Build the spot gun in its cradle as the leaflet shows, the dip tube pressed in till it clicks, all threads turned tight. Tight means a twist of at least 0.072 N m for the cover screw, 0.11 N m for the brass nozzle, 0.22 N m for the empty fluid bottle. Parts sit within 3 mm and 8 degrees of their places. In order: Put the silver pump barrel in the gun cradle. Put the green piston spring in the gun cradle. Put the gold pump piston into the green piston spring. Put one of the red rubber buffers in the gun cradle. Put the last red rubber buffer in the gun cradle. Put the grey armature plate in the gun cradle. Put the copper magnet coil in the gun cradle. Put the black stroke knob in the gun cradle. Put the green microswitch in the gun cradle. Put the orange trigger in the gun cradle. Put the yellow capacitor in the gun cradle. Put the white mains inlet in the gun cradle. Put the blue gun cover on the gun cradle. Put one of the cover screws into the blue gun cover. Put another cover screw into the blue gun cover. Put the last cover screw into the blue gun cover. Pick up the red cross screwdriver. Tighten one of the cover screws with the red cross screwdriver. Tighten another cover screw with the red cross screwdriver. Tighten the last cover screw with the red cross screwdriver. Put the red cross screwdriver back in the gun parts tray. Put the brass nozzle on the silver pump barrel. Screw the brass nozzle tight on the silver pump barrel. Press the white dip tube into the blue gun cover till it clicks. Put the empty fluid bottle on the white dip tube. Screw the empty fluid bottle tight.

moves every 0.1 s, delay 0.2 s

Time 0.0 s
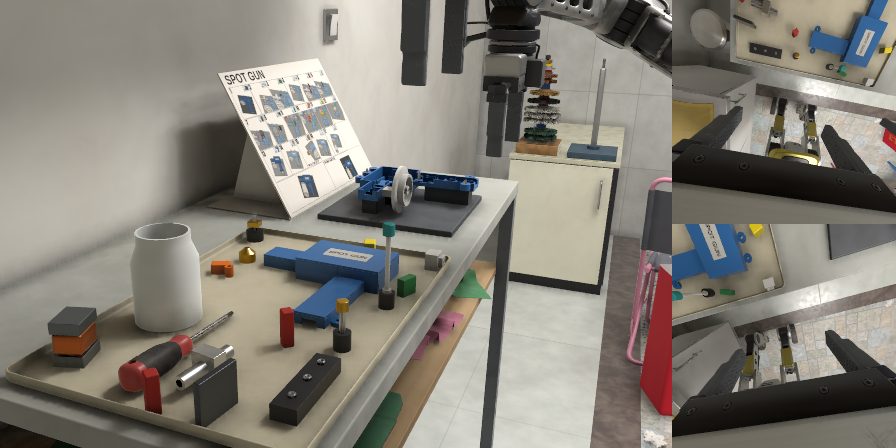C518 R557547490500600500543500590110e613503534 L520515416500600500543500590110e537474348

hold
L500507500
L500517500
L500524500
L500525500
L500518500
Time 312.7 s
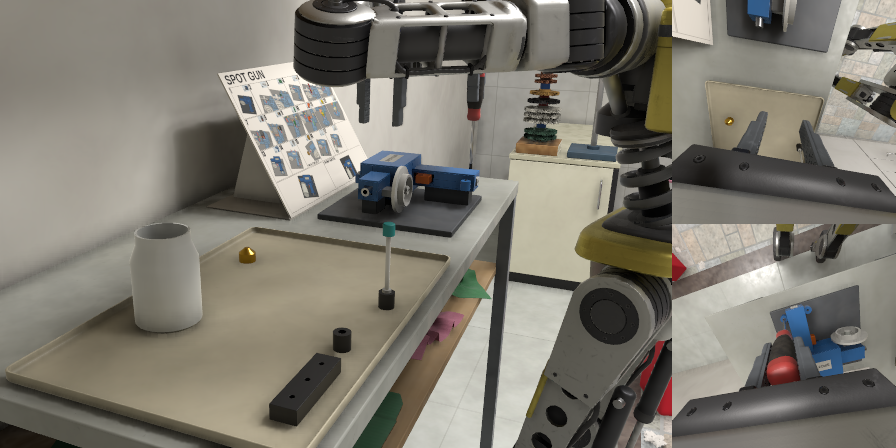C518 R567543585502600499449500414029e626499624 L516543517500600500588500452046e496509450

R500503500500559500500
R500503500500559500500
R500503500500559500500
R500503500499559500500e504493500
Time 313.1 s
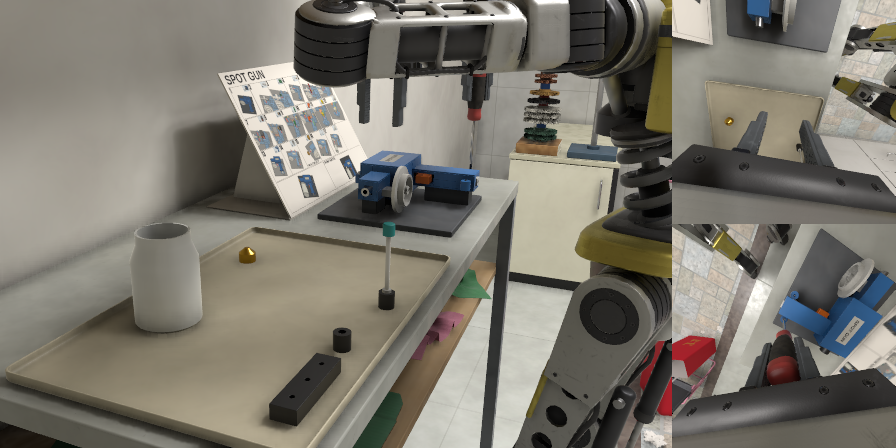C518 R567543585500600498402500481029e628497624 L516543517500600500588500452046e496509450

R500503501499559500500
R500503500500559500500
R500503500500559500500
R500503500499559500500e501495499
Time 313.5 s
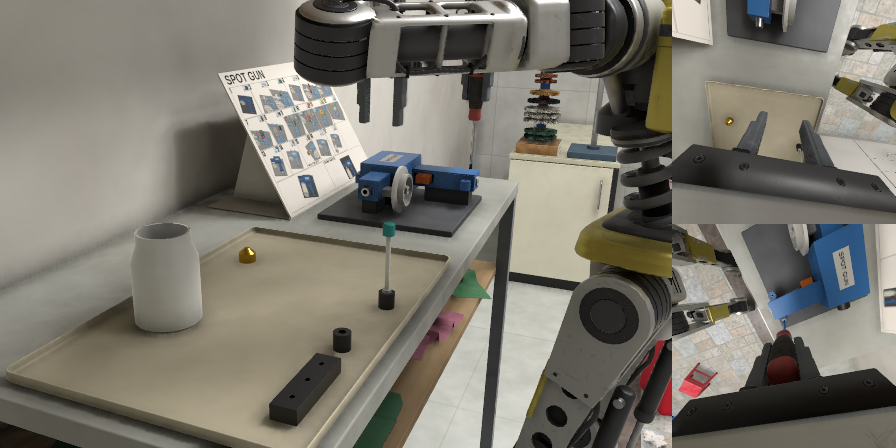C518 R567543585498600499423500564029e629495624 L516543517500600500588500452046e496509450

R500503501499559500500
R500503500500559500500
R500503500500559500500e500494499
R500503500500558500500
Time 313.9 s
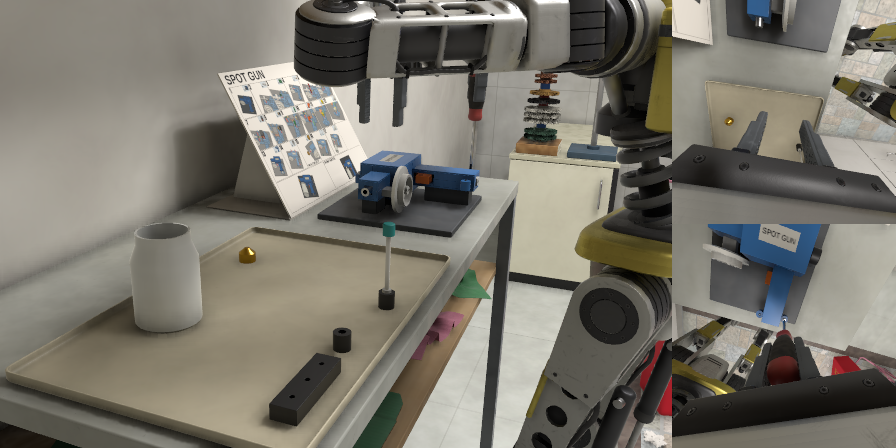C518 R567543585498600500501500600029e629492623 L516543517500600500588500452046e496509450

R500503500500558500500e499492498
R500503500500559500500
R500503501500559500500
R500503501499559501500e500494498
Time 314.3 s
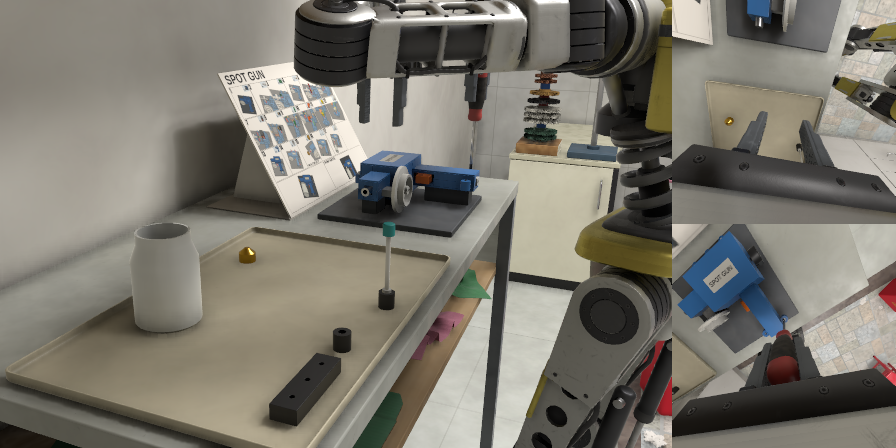C518 R567543585499600502570500572029e629489623 L516543517500600500588500452046e496509450

R500503501500559501500
R500503500500559500500
R500503500500555500500e500492498
R500503500500535500500
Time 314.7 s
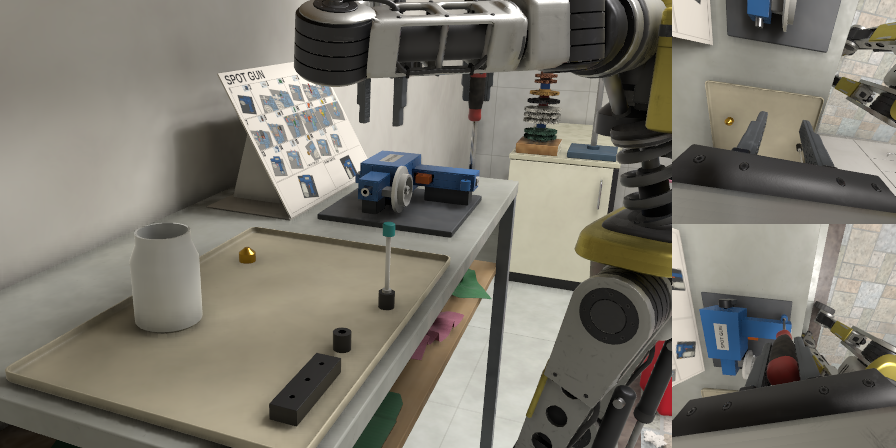C518 R567543585500600502598500481029e628486622 L516543517500600500588500452046e496509450

R500503500500513500500
hold
hold
R500498500
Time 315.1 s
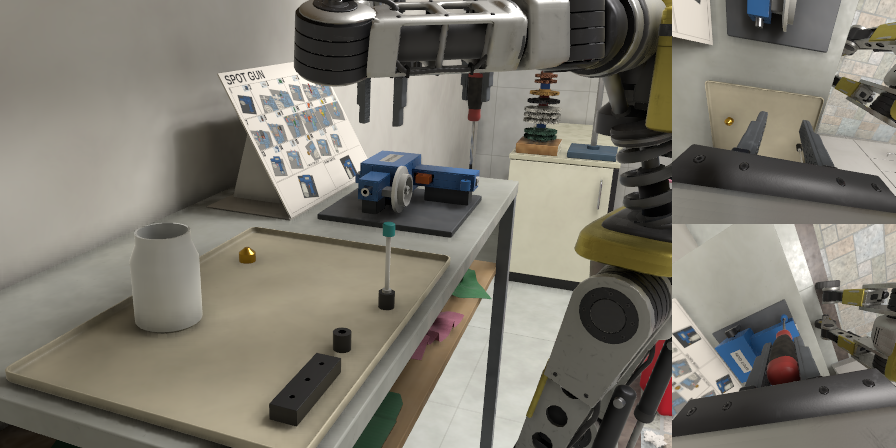C518 R567543585501600502582500442029e628484621 L516543517500600500588500452046e496509450

R500494500500496501500
R500493500500476501500
R500497500500454500500
R500499500500444499500
R500500500500442500500e501507502
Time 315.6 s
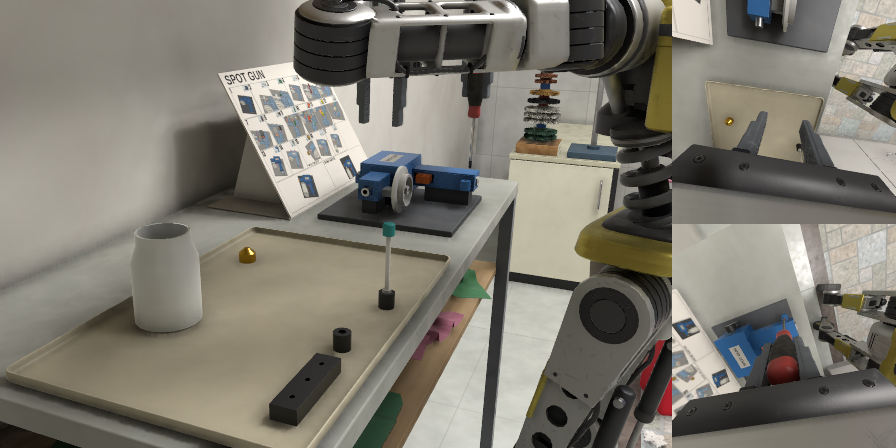C518 R567541585500600502590501456029e629484621 L516543517500600500588500452046e496509450

R500500500500441500500
R500500500500441500500
R500500500500442500500e501507502
R500500500500442500500
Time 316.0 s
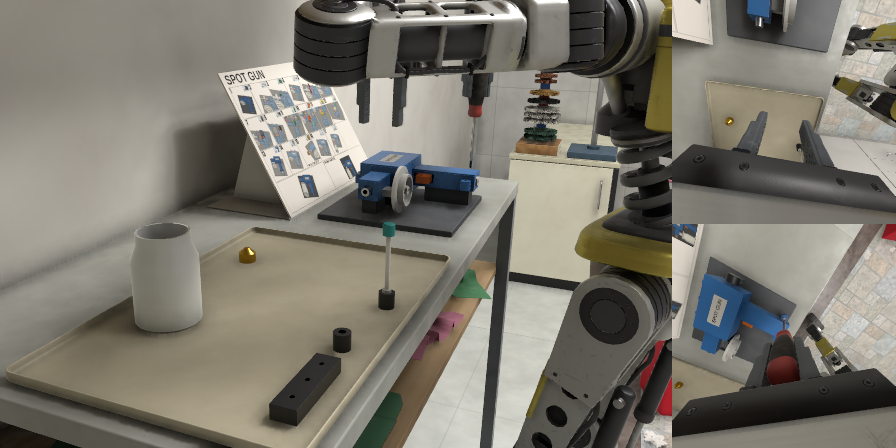C518 R567541585499600502591500541029e629488622 L516543517500600500588500452046e496509450

R500500500501441500500
R500500500501441500500e500505501
R500500500500441500500
R500499500500442500500
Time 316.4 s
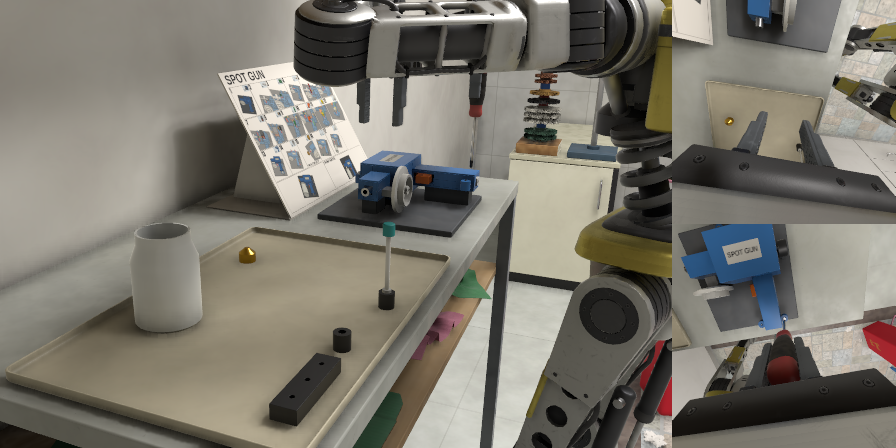C518 R567541585498600501526500597029e629491623 L516543517500600500588500452046e496509450

R500500500500442500500e499506501
R500500499500441500500
R500500499500441500500
R500500500501441500500e497505500
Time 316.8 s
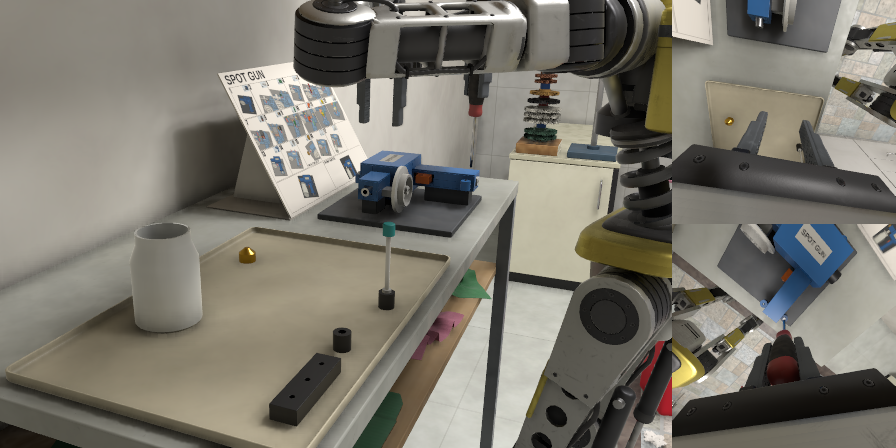C518 R567541585498600499441500581029e629494624 L516543517500600500588500452046e496509450

R500500500501442500500
R500500500500442500500
R500500500500441500500e498503500
R500500500500441500500
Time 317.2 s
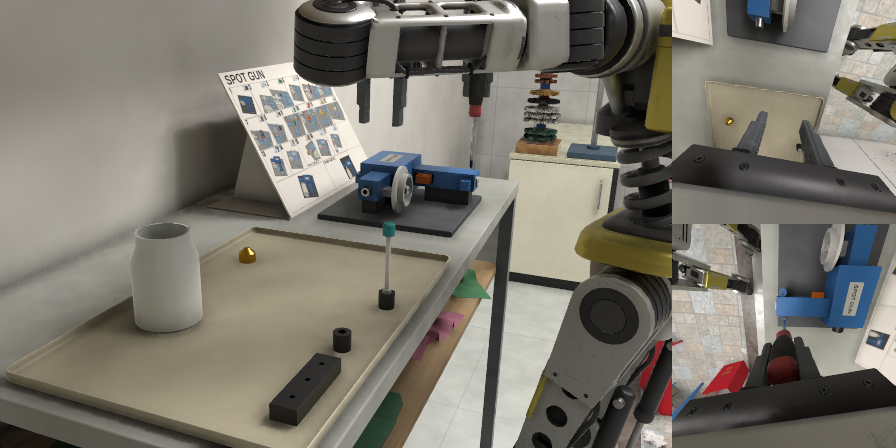C518 R567541585500600498400500505029e628497624 L516543517500600500588500452046e496509450

R500501500500441500500
R500503500500446500500
R500505500500469500500
R500506500500497500500
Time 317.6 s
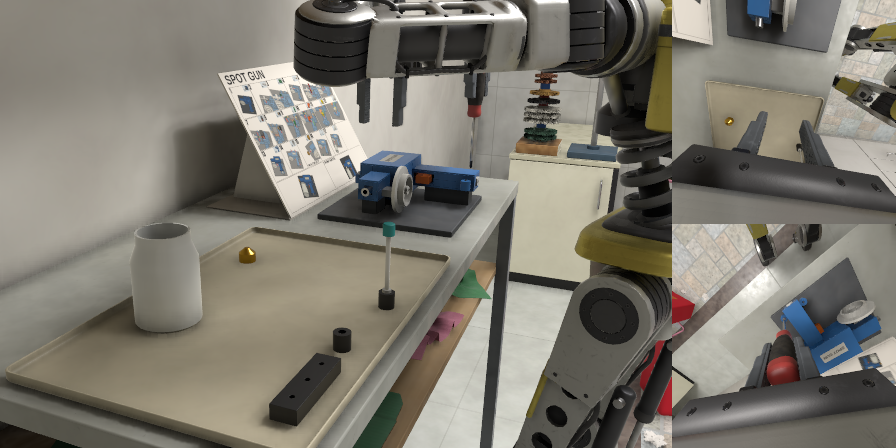C518 R567541585502600499434500425029e626499624 L516543517500600500588500452046e496509450

R500504500500526500500e503499501
R500504500500548500500e504496501
R500503500500557500500e505494501
R500503500500559500500
